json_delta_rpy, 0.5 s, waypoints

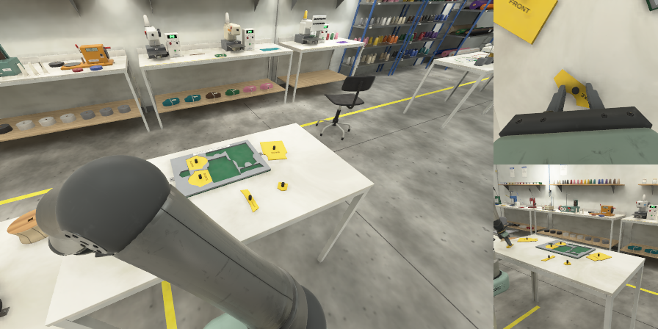R 455 363 23, 41 -9 -91, -23 -97 0, 39. Base. Camera 9 115 630, 68 -31 -66, -41 -91 0

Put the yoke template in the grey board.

{"arm": {"position": {"x": -0.2, "y": -0.4, "z": 3.9}, "grip": 0.00}, "base": {"forward": 0.0, "left": 0.6, "turn_left": 0.0}}
